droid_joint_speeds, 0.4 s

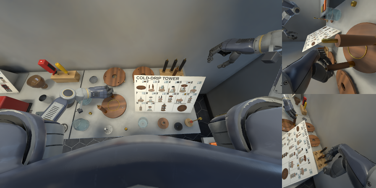R joints 83 60 -48 103 86 -100 -31, 401 -368 393, 4 3 -100, 77 64 5, 33, tips 15 23 125, 24 71 125, 6 71 125, -10 40 66, -22 39 59. L joints 98 50 -116 95 105 -47 -139, 409 209 137, 67 -20 -71, 26 97 -3, 16, tips 15 -33 123, 21 -65 125, 0 -63 124, -10 -41 57, -22 -41 52. Torso joints 709. Base. Head -3 66. Camera 91 -3 767, 41 -2 -91, -5 -100 0

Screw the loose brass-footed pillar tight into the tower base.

[0.01, 0.00, 0.00, 0.00, 0.00, 0.00, 0.00, 0.65, 0.000, 0.000, 0.000, 0.000, 0.000, 0.000, 0.000, 0.000, 0.000, 0.000, 0.000, 0.000, 0.000, 0.000, 0.000, -0.52, 0.10, 0.37, -0.46, 0.30, -0.71, -0.52, 0.99, 0.000, 0.000, 0.000, 0.000, 0.000, 0.000, 0.000, 0.000, 0.000, -0.002, -0.004, -0.004, -0.001, -0.004, -0.003, 0.001, 0.000, 0.000, 0.000, 0.00, 0.00]
